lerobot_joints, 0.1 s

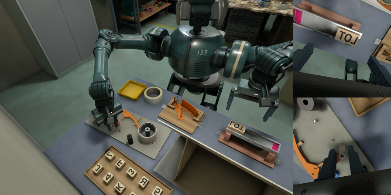R joints 117 22 -123 68 -58 81 -29, 566 -166 901, 0 0 -100, 91 -42 0, 23. L joints -12 126 32 113 129 -90 38, 352 301 1009, 0 0 -100, 0 -100 0, 110. Torso joints 245. Base. Camera 869 229 1513, -59 -40 -70, -49 87 -7
{"right_j1.pos": 117.3, "right_j2.pos": 21.8, "right_j3.pos": -122.9, "right_j4.pos": 67.8, "right_j5.pos": -57.9, "right_j6.pos": 81.2, "right_j7.pos": -29.2, "right_grip.pos": 21, "left_j1.pos": -11.7, "left_j2.pos": 126.4, "left_j3.pos": 32.4, "left_j4.pos": 113.5, "left_j5.pos": 129.2, "left_j6.pos": -89.9, "left_j7.pos": 37.8, "left_grip.pos": 100, "t1.pos": 244.8, "forward.pos": 0.0, "left.pos": 0.0, "turn_left.pos": 0.0}

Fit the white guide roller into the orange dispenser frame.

{"right_j1.pos": 117.3, "right_j2.pos": 21.8, "right_j3.pos": -122.9, "right_j4.pos": 67.9, "right_j5.pos": -57.9, "right_j6.pos": 81.2, "right_j7.pos": -29.1, "right_grip.pos": 8, "left_j1.pos": -11.7, "left_j2.pos": 126.3, "left_j3.pos": 32.4, "left_j4.pos": 113.5, "left_j5.pos": 129.2, "left_j6.pos": -89.9, "left_j7.pos": 37.8, "left_grip.pos": 100, "t1.pos": 244.7, "forward.pos": -0.1, "left.pos": -0.1, "turn_left.pos": 0.0}
